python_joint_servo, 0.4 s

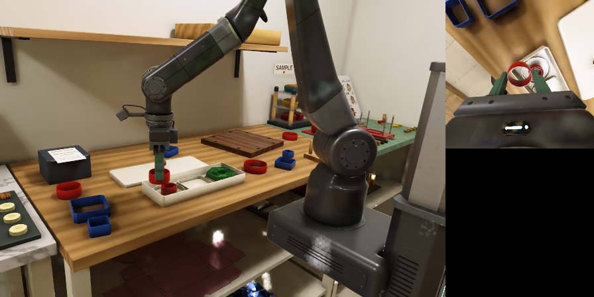R joints -54 33 94 0 52 -6, 375 327 953, 0 0 -100, 86 -50 -1, 53. Torso joints 471. Base. Camera -310 741 1270, 70 -65 -30, -66 -75 6
arm.servo_j([-0.944, 0.584, 1.648, 0.007, 0.909, -0.102])
arm.gripper.move(0.053)
torso.move(0.471)
base.move(0.000, 0.000, 0.000)

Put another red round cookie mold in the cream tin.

arm.servo_j([-0.837, 0.574, 1.683, -0.001, 0.887, -0.204])
arm.gripper.move(0.049)
